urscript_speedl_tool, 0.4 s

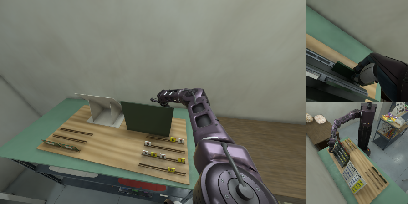R 76 576 570, -8 95 -31, 38 31 87, 0, tips 12 32 105, 20 43 106, 5 46 105, -9 36 47, -18 35 43. Base. Camera 682, 0 63 78, 100 0 0

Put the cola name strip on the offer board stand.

speedl(in_tool([0.004, 0.025, 0.002, 0.00, 0.08, -0.08]), a=5)
rq_move(254)
set_thumb([0.000, 0.000, 0.000])
set_index([0.000, 0.000, 0.000])
set_middle([0.000, 0.000, 0.000])
set_ring([0.000, 0.000, 0.000])
set_little([0.000, 0.000, 0.000])
set_base([0.000, 0.000, 0.000])
